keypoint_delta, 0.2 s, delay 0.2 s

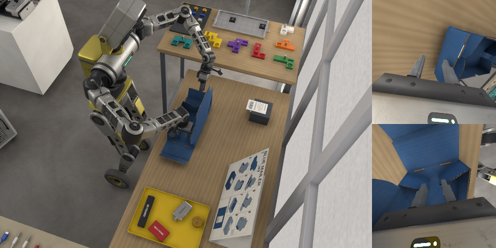R 20 1502 981, 4 99 10, -93 0 36, 36. L 135 1507 1298, -14 92 -38, -32 -40 -86, 44. Base. Camera 1579, 2 82 57, 100 -3 0

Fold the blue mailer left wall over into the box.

R499505500496501502504501499 L491485473492490478509511523 B500500500
